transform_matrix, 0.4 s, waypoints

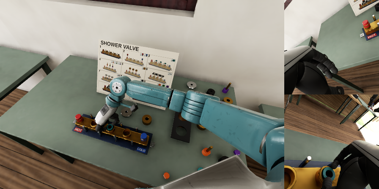R 424 26 55, -2 -4 -100, -26 97 -3, 13, tips 18 26 107, 17 64 108, 6 45 62. L 346 393 179, 0 0 -100, -99 15 0, 29, tips 15 -25 124, 24 -69 125, 7 -69 126. Base. Head -19 50. Camera 111 -25 621, 61 -20 -77, -32 -95 0
right matrix: -0.966 -0.259 -0.020 0.424 -0.258 0.965 -0.040 0.026 0.030 -0.034 -0.999 0.055; gripper: 0.013; thumb: 0.018 0.026 0.107; index: 0.017 0.064 0.108; middle: 0.006 0.045 0.062
left matrix: -0.147 -0.989 -0.004 0.346 -0.989 0.147 0.002 0.393 -0.001 0.004 -1.000 0.179; gripper: 0.029; thumb: 0.015 -0.025 0.124; index: 0.024 -0.069 0.125; middle: 0.007 -0.069 0.126
base: 0.000 0.000 0.000
head: -0.324 0.873

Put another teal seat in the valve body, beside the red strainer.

right gripper: 0.026; thumb: 0.017 0.018 0.106; index: 0.016 0.075 0.107; middle: 0.006 0.044 0.068
